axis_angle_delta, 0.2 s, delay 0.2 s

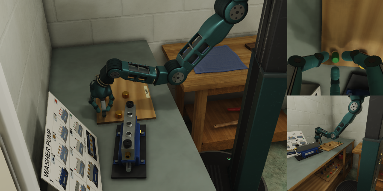R 606 123 50, 0 0 -100, -98 22 0, 29, tips 0 -22 152, 20 12 152, -20 12 152. Base. Camera 333 1253 934, 6 -82 -57, -100 -7 -2

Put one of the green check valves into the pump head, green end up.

position: -0.1 0.0 -1.7; gripper: 1.6; thumb: 0.0 0.8 0.0; index: -0.6 -0.3 0.0; middle: 0.6 -0.3 0.0
base: 0.0 0.0 0.0
